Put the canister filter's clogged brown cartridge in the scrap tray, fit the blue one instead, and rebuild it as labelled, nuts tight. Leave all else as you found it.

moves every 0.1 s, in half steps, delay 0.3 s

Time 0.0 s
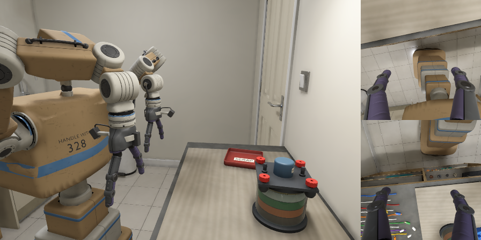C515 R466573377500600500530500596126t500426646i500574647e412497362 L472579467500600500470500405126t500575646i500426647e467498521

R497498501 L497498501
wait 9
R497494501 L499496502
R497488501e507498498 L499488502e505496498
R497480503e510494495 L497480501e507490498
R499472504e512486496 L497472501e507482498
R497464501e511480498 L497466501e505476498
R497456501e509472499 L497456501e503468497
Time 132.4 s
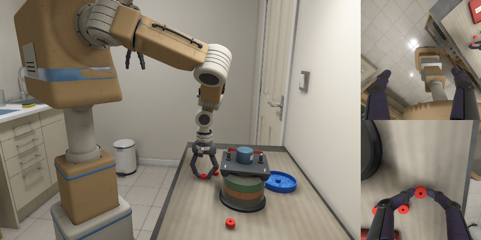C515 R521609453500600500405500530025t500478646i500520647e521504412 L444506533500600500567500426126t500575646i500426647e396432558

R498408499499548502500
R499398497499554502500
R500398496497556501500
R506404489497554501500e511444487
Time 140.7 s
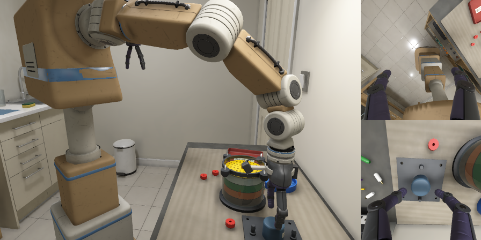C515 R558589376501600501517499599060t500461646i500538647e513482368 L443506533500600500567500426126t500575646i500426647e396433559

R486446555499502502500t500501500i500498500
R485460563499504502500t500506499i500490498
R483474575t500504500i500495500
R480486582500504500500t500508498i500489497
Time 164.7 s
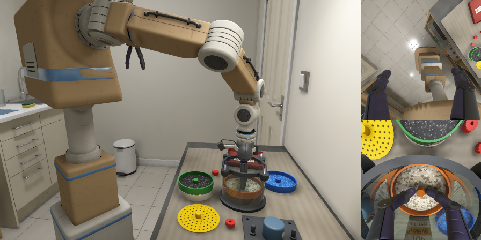C515 R550599420500600499523501597021t500481646i500518647e522493390 L443506533500600500567500426126t500575646i500426647e396432559

Rt500501500i500499500
Rt500504498i500493497
Rt500508496i500487494
R497492501t500510496i500484493
R497472501
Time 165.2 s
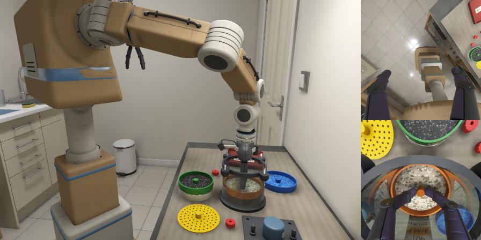C515 R550599420500600499523501597014t500484646i500514647e522493390 L444506533500600500567500426126t500575646i500426647e396432558

R496446500
R496420499
R496402499
R494398500500498500500
R490400503500492500500
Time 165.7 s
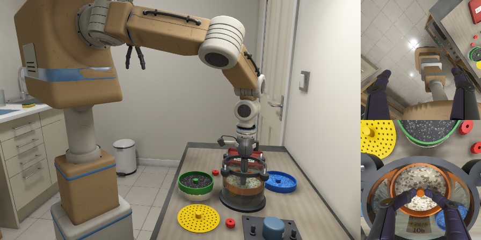C515 R550591420500600499523500597013t500484645i500513646e522487386 L444506533500600500567500426126t500575646i500426647e396432559

R471414509499486502500
R450432514499482502500e500468489
R426452522499478502500e498470495 Le503500499
R409470528499476502500e500476500
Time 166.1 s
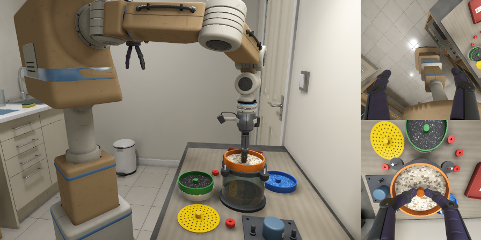C515 R548571420501600500519500598013t500484645i500513646e520480380 L444506533500600500567500426126t500575646i500426647e396432559

R402488528499476502500e505488510 Le503500499
R409504526499478502500e506504517
R416526524499478502500
R428544520499480502500
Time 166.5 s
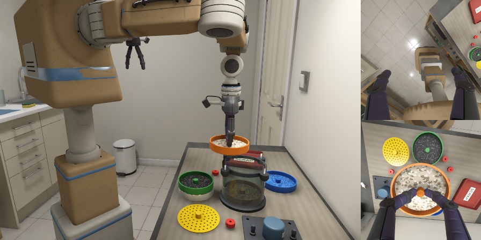C515 R533562425501600500503500600013t500484645i500513646e520475378 L443506533500600500567500426126t500575646i500426647e396432559

R445564516502480501500
R457578512502478501500
R472580507500478500500
R483576505500480500500
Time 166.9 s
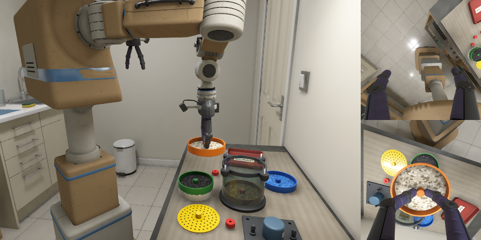C515 R517570430500600499487501599013t500484645i500513646e522480384 L444506533500600500567500426126t500575646i500426647e396432558

R490566503502484501500
R494552500502490501500e500522517
R496536500501494498500e501516515
R497522501
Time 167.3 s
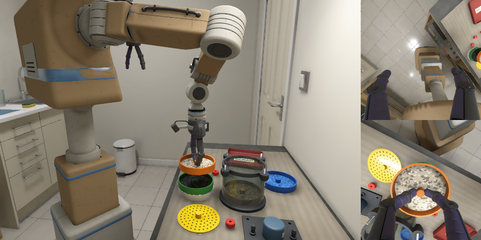C515 R512588432500600499472501596013t500484645i500513646e523489390 L444506533500600500567500426126t500575646i500426647e396432558

R498510499
hold
hold
hold
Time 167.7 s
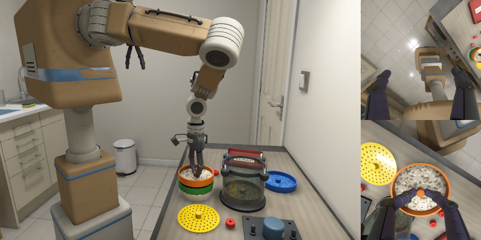C515 R512596432500600499469501595013t500484645i500513646e523491392 L444506533500600500567500426126t500575646i500426647e396432558

R497496501t500508497i500489495
Rt500503499i500496499
Rt500499500i500501500
R497492501t500497500i500503500
R498474499500504500500t500495500i500505500
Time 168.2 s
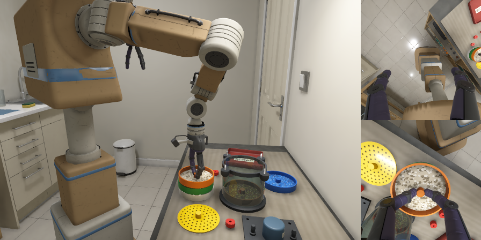C515 R512596432500600500469501595013t500484645i500514646e523491392 L444506533500600500567500426126t500575646i500426647e396432558

R501452498500508500500t500492500i500508500
R508442495500514500500t500496500
R520440492500520500500i500504500
R536442488500524500500
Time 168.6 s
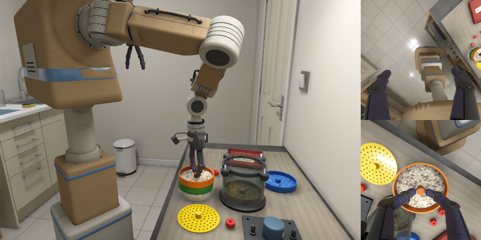C515 R512591432500600500472500596024t500479646i500519646e523489390 L444506533500600500567500426126t500575646i500426647e396432558

R553448483500526500500
R570456479500528500500
R577464475500530500500
R577470477500530500500
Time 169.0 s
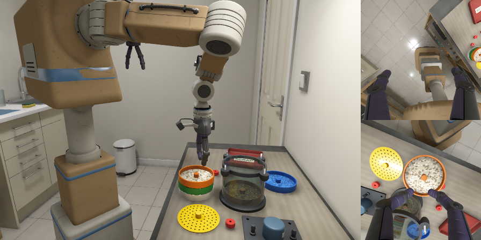C515 R520579429500600500488500599029t500477646i500523647e521482383 L443506533500600500567500426126t500575646i500426647e396432558

R575476477498528499500
R565482479498524499500
R555486484500520500500e503488510
R543492486501516498500
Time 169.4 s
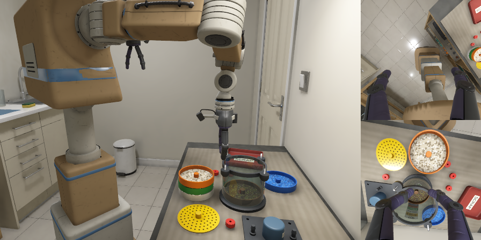C515 R537573424500600500510500599029t500477646i500523647e520480380 L444506533500600500567500426126t500575646i500426647e396432558

R534498489499512497500
R520504492
R510506497
R503502499
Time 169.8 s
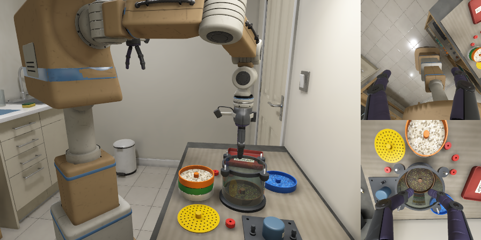C515 R548572420500600500523500597029t500477646i500523647e521478381 L444506533500600500567500426126t500575646i500426647e396432558

hold
hold
hold
hold
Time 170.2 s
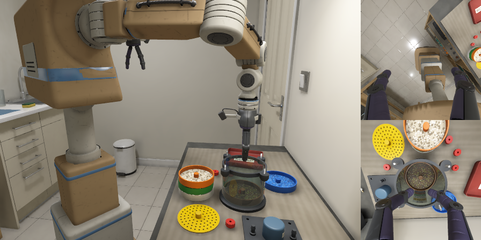C515 R550573420500600500523500597029t500477646i500523647e521479382 L443506533500600500567500426126t500575646i500426647e396432558

R496518500
R496540500
R498562499
R498576499
R496580500
R496574500503498499500
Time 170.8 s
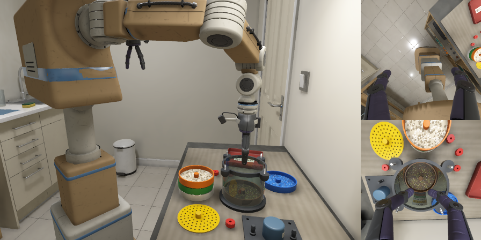C515 R550579420500600500524500597029t500477646i500523647e522482385 L443506533500600500567500426126t500575646i500426647e396432558

R496562500
R496552499501500498500
R498536499
R497524501t500504500i500495500
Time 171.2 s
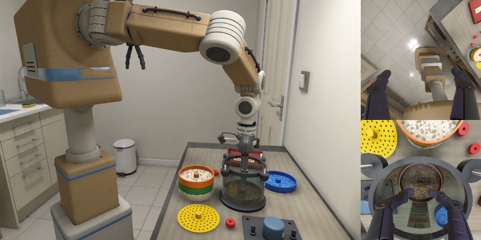C515 R550597420499600500523500597029t500477646i500523647e522491390 L444506533500600500567500426126t500575646i500426647e396432558

R496510500
Rt500504500i500495500
R498496499t500504500i500495500
Rt500504500i500495500
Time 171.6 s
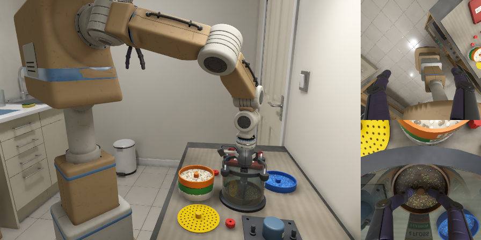C515 R550605420500600500523500597025t500479646i500521647e522495393 L444506533500600500567500426126t500575646i500426647e396432558

Rt500504500i500495500
Rt500499500i500498500
Rt500503499i500494498
Rt500507497i500488495
